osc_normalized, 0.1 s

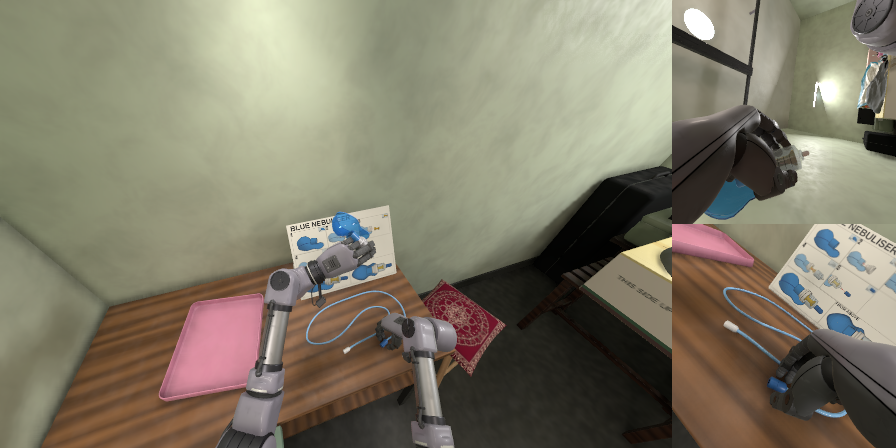R 583 -121 18, -9 11 -99, 76 65 0, 22, tips 15 29 124, 22 65 125, 5 65 125, -11 40 66, -27 37 59. L 692 -27 331, 80 -57 -18, 29 63 -72, 28, tips 14 -27 123, 23 -70 125, 5 -70 124, -12 -43 56, -28 -40 51. Base. Head 6 40. Camera 245 9 793, 76 8 -64, 10 -99 0

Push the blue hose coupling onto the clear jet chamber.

[0.000, 0.000, 0.000, 0.000, 0.000, 0.000, 0.52, 0.000, 0.000, 0.000, 0.000, 0.000, 0.000, 0.000, 0.000, 0.000, 0.000, 0.000, 0.000, 0.000, 0.000, 0.000, 0.000, 0.000, 0.000, 0.000, 0.000, 0.000, 0.72, 0.000, 0.000, 0.000, 0.000, 0.000, 0.000, 0.000, 0.000, 0.000, 0.000, 0.000, 0.000, 0.000, 0.000, 0.000, 0.000, 0.000, 0.000, 0.000, 0.000]
